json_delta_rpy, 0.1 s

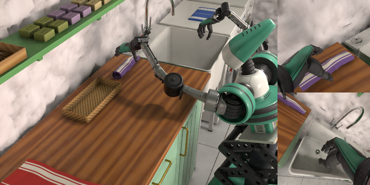R 520 -272 155, 1 0 -100, 100 -2 1, 28, tips 15 25 124, 21 68 125, 4 69 125, -12 68 122, -28 71 109. L 822 96 85, 18 -29 -94, -98 -8 -17, 96, tips 16 9 124, 21 -104 125, 4 -106 125, -12 -106 121, -29 -104 102. Base. Camera -364 1600 1070, 50 -68 -54, -81 -59 0

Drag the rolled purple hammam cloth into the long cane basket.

{"left": {"position": {"x": 0.4, "y": 1.0, "z": -6.1}, "rotation": {"roll": 0.0, "pitch": 0.0, "yaw": 0.2}, "grip": 0.93, "index": {"index_x": 0.0, "index_y": 1.0, "index_z": -0.2}}}
